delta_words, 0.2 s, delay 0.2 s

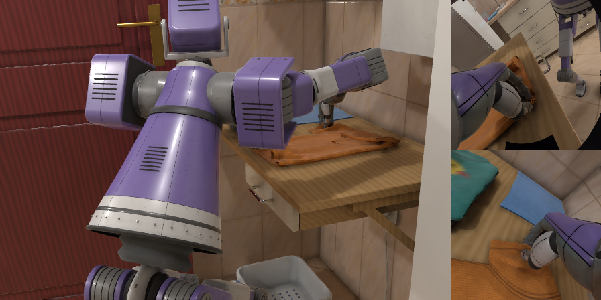R 331 475 1571, 0 100 -1, -10 1 100, 0, tips 16 47 119, 21 58 123, 4 57 122, -12 58 122. L 79 474 1395, 2 100 -5, -36 6 93, 2, tips 16 -42 122, 22 -58 124, 4 -59 124, -12 -58 122. Base. Camera 1268, -2 33 94, 100 5 0

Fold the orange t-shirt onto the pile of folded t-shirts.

R down 4 near 4 tipaway 0t503518491i499485495m500495499r500498500 L down 3 near 3 tipaway 0 close 2t503476487i498515494m501507497r500502500 B500500500
